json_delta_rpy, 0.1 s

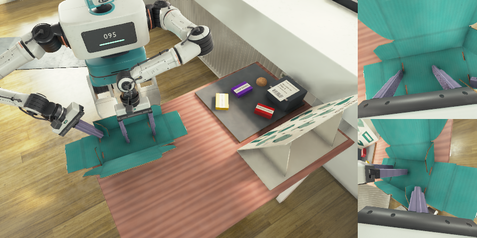R 399 -152 779, 15 58 -80, 15 -82 -56, 0. L 449 5 757, 27 0 -96, -1 -100 0, 100. Base. Camera 1029 -5 1608, -57 18 -80, 33 94 -3

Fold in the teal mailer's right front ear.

{"right": {"position": {"x": -6.5, "y": 6.9, "z": -3.9}}}
